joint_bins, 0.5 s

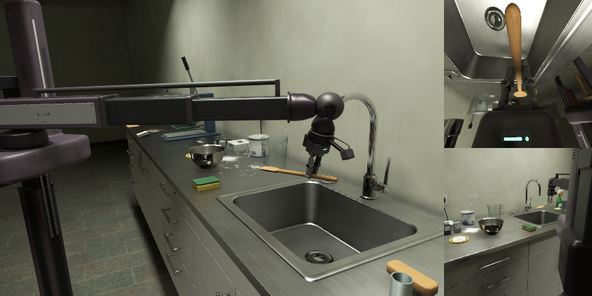R joints -9 240 238 8 -101 -137, 952 173 1059, -22 9 -97, -54 -84 4, 11. Torso joints 749. Camera 1045 -699 1345, -37 90 -23, 93 37 -5

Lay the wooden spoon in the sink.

128 128 128 128 128 128 0 88
